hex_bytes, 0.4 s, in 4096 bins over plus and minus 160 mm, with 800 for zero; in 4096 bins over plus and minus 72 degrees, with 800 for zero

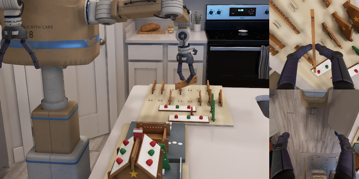R -440 314 1310, 0 100 0, 99 0 -13, 126, tips 0 -74 146, 0 74 147. L 243 499 1689, 11 99 10, 70 0 -71, 2, tips 0 9 146, 0 -10 146. Base. Camera 604, -1 30 95, 100 2 0

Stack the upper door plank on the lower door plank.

80080080080080080000080080080080080080031CAFF6EA790800B61FFF800800800800800800800800800
